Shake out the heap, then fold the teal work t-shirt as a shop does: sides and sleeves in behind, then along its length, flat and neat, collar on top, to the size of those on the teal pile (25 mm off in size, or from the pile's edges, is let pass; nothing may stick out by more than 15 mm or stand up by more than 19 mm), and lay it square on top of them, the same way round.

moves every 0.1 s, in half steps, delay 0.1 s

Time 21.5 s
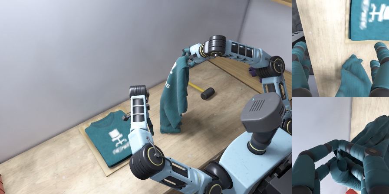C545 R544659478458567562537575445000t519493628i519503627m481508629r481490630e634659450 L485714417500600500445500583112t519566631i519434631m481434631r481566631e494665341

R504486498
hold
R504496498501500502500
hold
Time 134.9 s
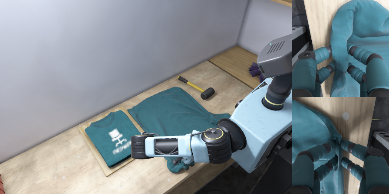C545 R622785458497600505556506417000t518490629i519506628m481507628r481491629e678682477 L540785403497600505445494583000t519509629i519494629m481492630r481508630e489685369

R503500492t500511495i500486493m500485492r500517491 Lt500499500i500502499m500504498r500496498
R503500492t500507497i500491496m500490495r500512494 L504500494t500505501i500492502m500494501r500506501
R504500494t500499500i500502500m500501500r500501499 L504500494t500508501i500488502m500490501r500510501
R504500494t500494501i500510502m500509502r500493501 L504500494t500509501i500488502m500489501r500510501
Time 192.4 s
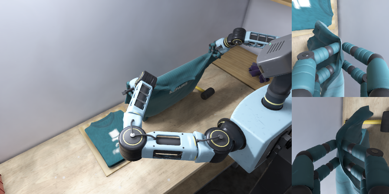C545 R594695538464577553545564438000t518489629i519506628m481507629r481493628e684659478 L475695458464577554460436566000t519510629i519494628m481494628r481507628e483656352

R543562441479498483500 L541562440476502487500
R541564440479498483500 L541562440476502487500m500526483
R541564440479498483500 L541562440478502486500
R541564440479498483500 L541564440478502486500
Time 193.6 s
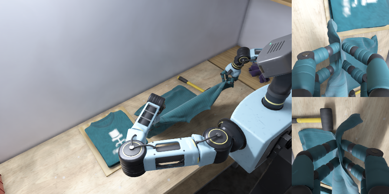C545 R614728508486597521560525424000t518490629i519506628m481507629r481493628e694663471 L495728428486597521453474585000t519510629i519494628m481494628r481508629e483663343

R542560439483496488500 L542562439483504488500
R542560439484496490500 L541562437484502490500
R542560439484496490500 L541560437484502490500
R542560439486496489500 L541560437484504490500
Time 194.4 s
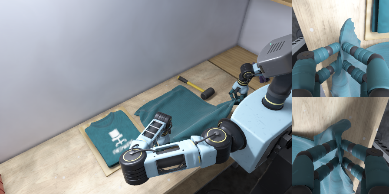C545 R628748487498600503565503424000t518490629i519506628m481507629r481493628e698666467 L509748407498600503455496589000t519509629i519494628m481494628r481508629e484667338

R545552435486496489500 L543552436487504491500
R543548436489496490500 L543548436487504491500
R541544440490496492500 L541542440490504492500
R537538446490498493500 L539538445490504493500
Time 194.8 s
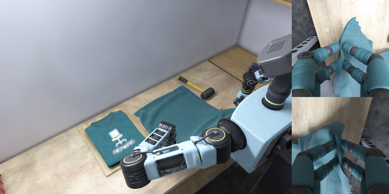C545 R635757477504600494567493426000t518490629i519506628m481507629r481493628e699667465 L516757397503600495457506590000t519509629i519494628m481494628r481508629e485670337

R533532452491498495500r500527482 L533532452493502494500
R527526459494498496500 L527526459493502494500e501504497
R522520466494498496500 L524520465e501502497
R518516472 L519516474497502497500e499500503
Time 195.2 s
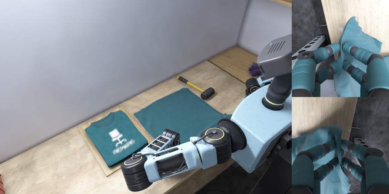C545 R641763468507599490568488428000t518490629i519506628m481507629r481493628e700667464 L522763388507599490459512590000t519509629i519494628m481494628r481508629e485672335

R515512480497498497500 L513512481497502497500e500502504
R509508487 L509508487e500502504
R505504491 Le500502500
hold
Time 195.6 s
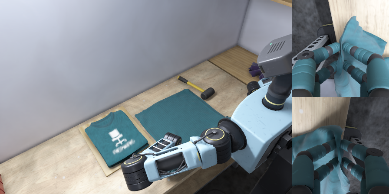C545 R643766464509599488568485429000t518490629i519506628m481507629r481493628e701668463 L524766385508599488460515590000t519509629i519494628m481494628r481508629e485672336

hold
L501498497
R502498499
hold
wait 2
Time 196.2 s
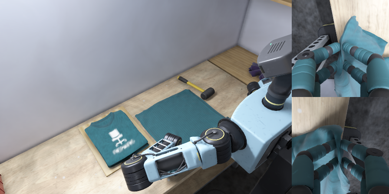C545 R643766464509599487568485429000t518490629i519506628m481507629r481493628e701668463 L525766384508599487460515590000t519509629i519494628m481494628r481508629e485672336

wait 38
R501498497503500497500
R499496498506500493500
R497492499511498486500
R496490500515496480500
R494488501520496476500e463514535
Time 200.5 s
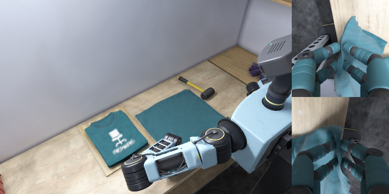C545 R643766464512599490568484428000t518490629i519506628m481507629r481493628e700669464 L525766384508599487460515590000t519509629i519494628m481494628r481508629e485672336

R492486502521496475500
R493486503523494474500
R495486503522494472500 L501500497
R494488501522494472500
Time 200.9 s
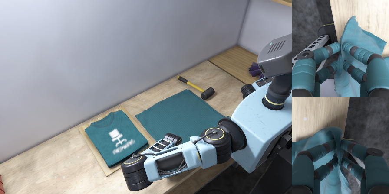C545 R642764465526597501567483428000t518490629i519506628m481507629r481493628e693671470 L525766384508599487460515590000t519509629i519494628m481494628r481508629e485672336

R494488501521496473500
R494488501521496473500
R496488500521496473500
R494488501522496472500
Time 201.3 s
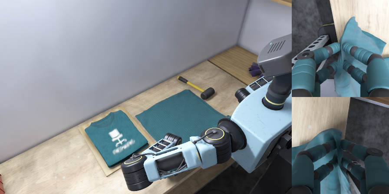C545 R642762466541590513567481428000t518490629i519506628m481507629r481493628e684676475 L525766384508599487460515590000t519509629i519494628m481494628r481508629e485672336

R494488501521496475500e434524524
R496490500519496478500
R498492501513496485500
hold
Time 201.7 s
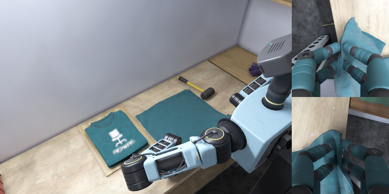C545 R641760466553581524565479427000t518490629i519506628m481507629r481493628e674680479 L525766384508599487460515590000t519509629i519494628m481494628r481508629e485672336

R502498499503500497500
hold
hold
hold
hold
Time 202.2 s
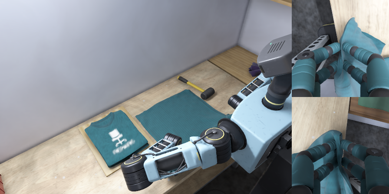C545 R641759466556578527565479427000t518490629i519506628m481507629r481493628e671681480 L525766384509599487460515590000t519509629i519494628m481494628r481508629e485672336

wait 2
R504500498
R506504499 L502500499
R508508503498498501500 L504500500
R511512506 L506500504
R514516507496496502500 L509502505
R516520506496496502500 L509502505501500502500
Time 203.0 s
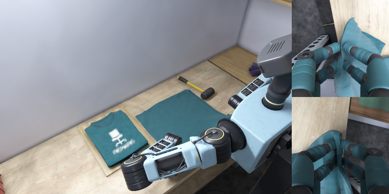C545 R641760467555579527566478428000t518490629i519506628m481507629r481493628e672681480 L525766385509599487460515590000t519509629i519494628m481494628r481508629e485672336

R514522507495496503500 L511506504
R511524506495496503500 L511506504
R509524505495496503500 L509508505
R507524501495496503500 L508510503
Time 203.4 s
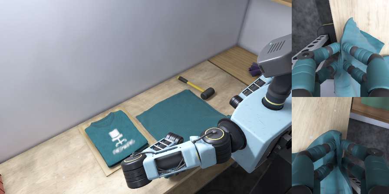C545 R643764468554580526568477430000t518490629i519506628m481507629r481493628e674681479 L527767386508599488460514591000t519509629i519494628m481494628r481508629e485673338

R506524499495496504500 L505510502503500501500
R503524497494496507500 L504512500
R500526491495498509500 L505514497503502503500
R496524486493498510500 L505518496503504503500
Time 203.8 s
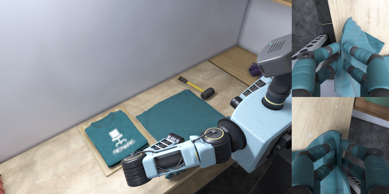C545 R644768468552582525570477432000t518490629i519506628m481507629r481493628e675682479 L527769386508599488460514591000t519509629i519494628m481494628r481508629e485674340

R494524483492498512500 L506520495
R490524478492498512500 L506522495505504502500
R489524476493500514500 L506524495
R487524475493500514500 L506524493505502502500
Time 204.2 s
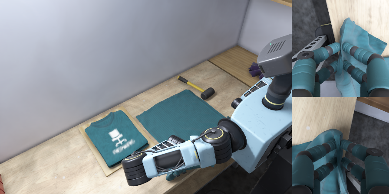C545 R643772466546586522572478434000t518490629i519506628m481507629r481493628e676683478 L528772386506599490462512592000t519509629i519494628m481494628r481508629e485676341

R487522475493500514500 L506524493503502503500
R487522477491498515500 L506522493503502503500
R488520479492500517500 L504522494503504503500
R491520480490500518500 L504522494
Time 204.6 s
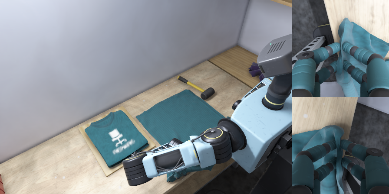C545 R640777462539590519573481435000t518490629i519506628m481507629r481493628e676684477 L529776385505600492463509592000t519509629i519494628m481494628r481508629e485678342

R491520480490502518500 L504522494503504501500
R489520481490500518500 L506520493503504501500
R489518481492500517500 L504520494
R490518483492500517500 L504518494503502501500
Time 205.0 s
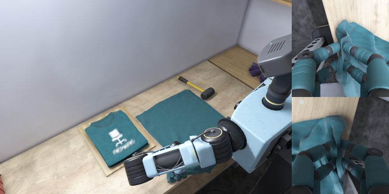C545 R638780459530594514575485435000t518490629i519506628m481507629r481493628e678684476 L529780384504600494465507593000t519509629i519494628m481494628r481508629e486680343

R491516484494502516500 L502516495503502501500
R493512485495502513500 L502514495
R495508489495500509500 L503510497503502501500
R497504493496500506500
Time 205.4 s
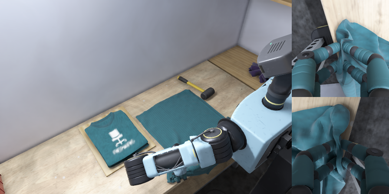C545 R636783456522597510575490435000t518490629i519506628m481507629r481493628e680684475 L530783384503600495466506594000t519509629i519494628m481494628r481508629e486681343

hold
hold
hold
R501500497501500502500
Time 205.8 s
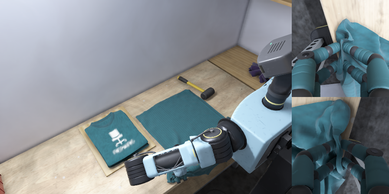C545 R635784455520598508576490435000t518490629i519506628m481507629r481493628e681684475 L530784384503600496466505594000t519509629i519494628m481494628r481508629e486682343

hold
hold
hold
hold
L499502498
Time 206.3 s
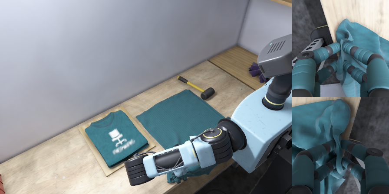C545 R635784455519598509576491435000t518490629i519506628m481507629r481493628e681684475 L530784384503600496466505594000t519509629i519494628m481494628r481508629e486682343

R502500499m500473482r500527483 Lt500482491i500525484m500524485r500473483
Rt500517492i500476485m500475485r500524485 L501502497t500484492i500523486m500522487r500476485
R502502499t500514493i500480488m500479487r500521488 Lt500487494i500519490m500518490r500480489
Rt500513494i500481489m500480489r500519489 L503502497t500488495i500517491m500516491r500482490
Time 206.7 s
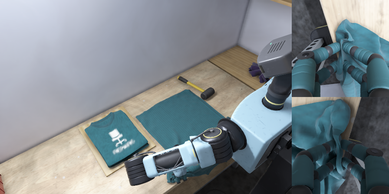C545 R635784455519598509576491435000t518490629i519506628m481507629r481493628e681684475 L530784384503600496466505594000t519509629i519493628m481494628r481508629e486682343

R503502497t500510496i500486493m500485493r500514493 Lt500491496i500512494m500511494r500486493
R505502496t500501500i500499499m500498499r500502499 L502502495t500501500i500500499m500499500r500498499
R506502495t500494502i500509502m500508502r500492502 L502500495t500507502i500491502m500491503r500508502
R506500495t500491502i500513503m500511502r500489502 L503500492t500509502i500488503m500488503r500510502
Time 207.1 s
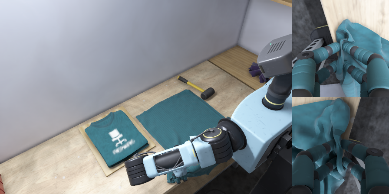C545 R636784455519598509576491435001t518490629i519507628m481508629r481492629e681684475 L530785383503600496466505594001t519510629i519493628m481492628r481509629e486682343

R506500495t500489502i500515503m500514502r500486502 L503500492t500510502i500487503m500486503r500513502
R506500493t500494501i500509502m500508501r500492502 L505500491t500506501i500492501m500492501r500508501
R506500493t500496500i500506500m500506500r500494500 L505500491t500505500i500494500m500494500r500506500
R506500493t500496500i500505500m500505500r500495500 L505500491t500504500i500495500m500496500r500504500
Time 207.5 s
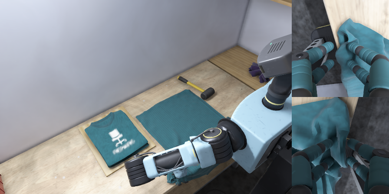C545 R637784454519598509576491435025t518479631i519520631m481520631r481480631e681684474 L530785382503600496466505594023t519520631i519480631m481480631r481520631e486682343

R508500494t500496500 L505500491t500504500i500495500m500496500r500504500
R508500494t500496500i500504500m500505500r500495500 L504500489t500504500i500495500m500495500r500505500
R507500492498500501500t500497500i500503500 L504500489t500504500
R509500491496502502500t500497500i500503500m500503500r500496500 L506500489500498500500i500497500m500496500r500504500
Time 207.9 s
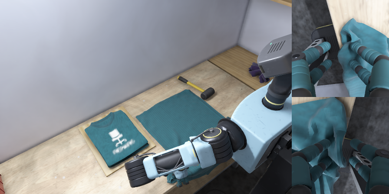C545 R638784454519598509576491435034t518475631i519525631m481525631r481475631e682684474 L531785381503600496466505594034t519525631i519475631m481475631r481525631e487682342

R511498491495502503500m500502500 L508498488497498499500t500502500m500498500
R512498488491504504500t500498500i500502500m500502500 L509498485497496497500t500502500i500498500m500498500r500502500
R514496487489504505500i500502500 L510496482495496498500
R514494487487506506500t500498500i500502500m500502500r500498500 L510494482494496496500t500502500i500498500m500498500r500502500
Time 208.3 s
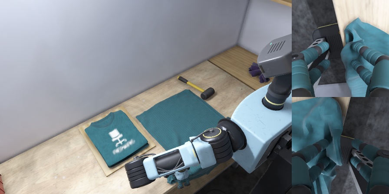C545 R639784452517598505575490435039t518472631i519527631m481528631r481472631e684683473 L532785379504600494465507593039t519528631i519473631m481472631r481528631e487682341

R514492492487506506500 L507492486494496496500
R511490495487506506500t500498500i500502500m500502500r500498500 L503490492494496496500i500498500m500498500r500502500
R507482501487508506500 L498482496494496496500t500501500
R504472505487508506500i500502500m500502500r500498500 L496472500494496496500t500501500i500498500m500498500
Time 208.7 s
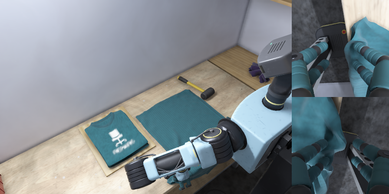C545 R641783450514599497573488433043t518470631i519529631m481529631r481471631e688680471 L533783377506599491463511592042t519529631i519471631m481471631r481529631e487681340

R502462508487510506500 L493462503494496496500t500501500r500501500e494476492
R501456511488508503500t500499500 L492456506494496496500t500501500r500501500e494474492
R500456513490508502500i500501500 L492456506t500501500
R499462512492506502500 L492460506495498498500r500501500
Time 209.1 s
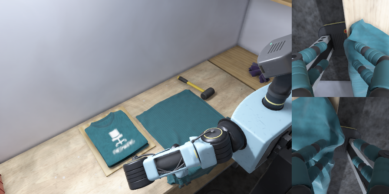C545 R641777452511599490570485430045t518470631i519530631m481531631r481469631e693675469 L532777378508599488461515591044t519530631i519470631m481469631r481530631e486678339

R500470509495504503500 L494470505
R501480506496502502500 L495480503
R501488502 L496488502
hold
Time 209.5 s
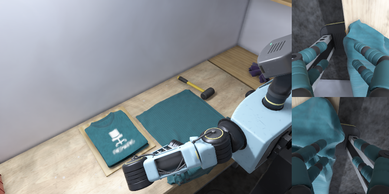C545 R641772454509599486569484429045t518469631i519531631m481531631r481469631e696672467 L530772379509599486460517590045t519531631i519469631m481469631r481531631e486675337

hold
hold
R498496505500502500500t500499500i500501500m500501500r500499500 L496496502t500501500i500499500m500499500r500501500
R497490512t500498500i500502500m500502500r500498500 L493490508500498500500t500502500i500498500m500498500r500502500
R492480526503504501500 L482480519501496502500
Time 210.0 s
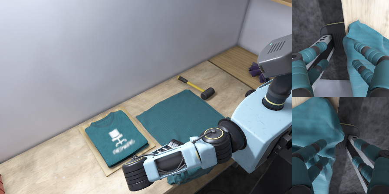C545 R641772454509599486568483429046t518469631i519531631m481531631r481469631e697672467 L530772379509599486461517590045t519531631i519469631m481469631r481531631e486675337

R487468539503504503500t500497500i500503500m500503500r500497500 L472470530503494501500t500503500i500497500m500497500r500503500
R479454556505508502500m500503500 L458456543503492503500i500497500
R474444569505508502500t500496500i500504500m500504500r500496500 L450444554504492505500t500504500i500496500m500496500r500504500
R470436578506510504500 L444436561505490506500
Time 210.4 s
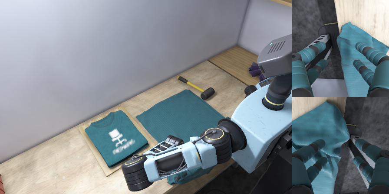C545 R639767460508599487567485427051t518466631i519533631m481533631r481467631e698670466 L526767384509599487458515589050t519534631i519467631m481467631r481533631e486673336

R467432581506510504500t500496500i500504500m500504500r500496500 L443432563507490506500t500504500i500496500m500496500r500504500
R468430579508510503500 L443430563506490504500
R467428577508510503500t500497500i500504500m500504500r500496500 L445430563506490504500t500503500i500496500m500496500r500504500
R468428574508510503500 L448428564504490505500
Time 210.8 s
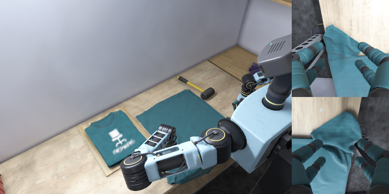C545 R634756474506599490563489423059t518462631i519537631m481537631r481463631e698667467 L516756394507599491452511587058t519538631i519463631m481463631r481537631e485669336

R467426572505510502500t500497500i500504500m500504500r500496500 L450428565505492506500t500503500i500496500m500496500r500504500e491476528
R467426572505508502500e480484523 L453426566504494505500
R464424571t500497500i500503500m500503500r500497500 L455424565504496505500t500503500i500497500m500497500r500503500
R466422570503502503500 L456422562503496503500
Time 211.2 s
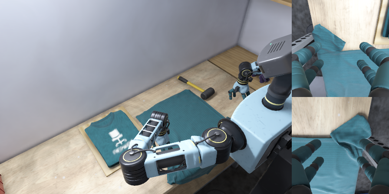C545 R628744486504600493558492419065t518459631i519541631m481541631r481459631e696666469 L508744406505600494448508585065t519541631i519460631m481460631r481541631e484666339

R465422567503502503500t500497500i500503500m500503500r500497500 L456422562503498503500t500503500i500497500m500497500r500503500
R466420566503502503500t500498500i500502500 L458420561503498503500t500502500
R466418564503502503500t500498500i500503500m500503500r500497500 L458418561t500502500i500497500m500497500r500503500
R466418564503502503500 L459418560503498503500
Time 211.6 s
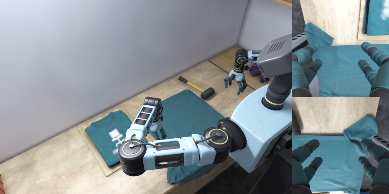C545 R622731499503600495557495418071t518456631i519543631m481543631r481457631e691663473 L500731417503600496446505584070t519544631i519457631m481457631r481543631e483662345

R466416564505502502500t500498500i500503500m500503500r500497500 L459416560t500503500i500497500m500497500r500503500
R466416564m500502500 L460416558503498503500t500502500
R467414562505502502500t500497500i500503500m500503500r500497500 L460414558503498503500t500503500i500497500m500497500r500503500
R466414560 L460414556503498503500
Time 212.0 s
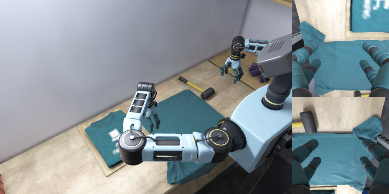C545 R617717510502600497557497418075t518455631i519546631m481546631r481454631e684660477 L493717427502600497446504584075t519546631i519454631m481454631r481546631e482659353

R467414557503502503500t500498500i500502500m500502500r500498500 L462414552503498503500t500502500i500498500m500498500r500502500
R472422548 L466422546e507468545
R475434538503502501500e455476516 L474436538503498503500
R483454525e466480511 L481452526
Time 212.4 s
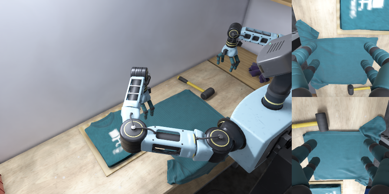C545 R611703520500600499556499417079t518452631i519548631m481548631r481452631e676657481 L487703437501600498445502583079t519548631i519452631m481452631r481548631e483654361

R490468516e477484506 L490468516
R494482507503500501500 L494482507
hold
hold
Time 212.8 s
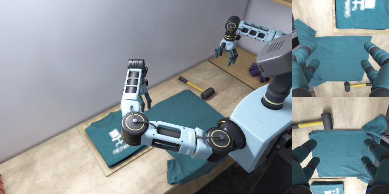C545 R609697524500600499555499417079t518452631i519548631m481548631r481452631e672654483 L484697441501600499444501583080t519548631i519452631m481452631r481548631e484651364

hold
hold
R501502497 L503502497
R503510497e496510502 L503510497e501512502
R503520497e496522502 L501522497e501524502
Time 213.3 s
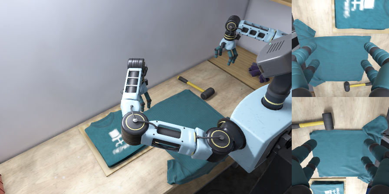C545 R608697525500600500555500417079t518452631i519548631m481548631r481452631e672654483 L484697441500600500444500583080t519548631i519452631m481452631r481548631e484651365

R501534497e496536502 L501536497e500538504
R501546497e496542502 L501546497e499544503
R502552499e496544502 L501552497e499546503
R501550497e496544502 L501550497e501544502
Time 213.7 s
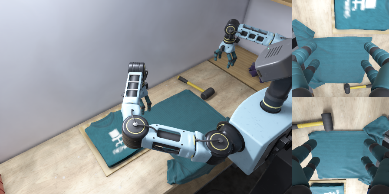C545 R608703524500600500555500417079t518452631i519548631m481548631r481452631e672659483 L484703441500600500444500583080t519548631i519452631m481452631r481548631e484656364

R501548497e496548502 L501548497e502548504
R501550497e496552502 L501550497e502552504
R501554497e496554502 L501552497e502554504
R501554497e496556502 L501554497e502556504
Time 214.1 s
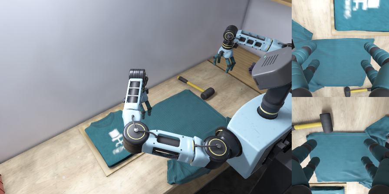C545 R609712524500600500555500417079t518452631i519548631m481548631r481452631e672666483 L484712441500600500444500583080t519548631i519452631m481452631r481548631e484664364

R501554497e496558502 L501554497e502556504
R501554497e496558502 L501556497e502558504
R501558497e496560502 L501558497e500560504
R501552497e496554502 L501552497e500554504
